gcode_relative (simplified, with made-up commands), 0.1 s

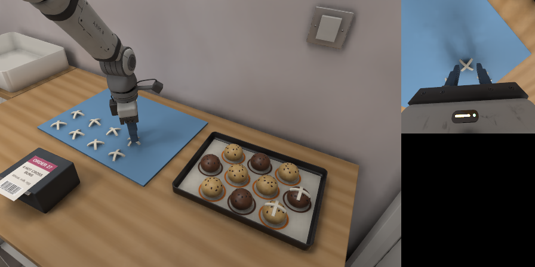R 634 105 48, 3 -4 -100, -73 -69 0, 40. Base. Camera 182 -363 558, 68 37 -63, 50 -86 4

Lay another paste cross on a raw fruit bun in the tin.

G91 G1 X-0.2 Y1.5 Z-5.4
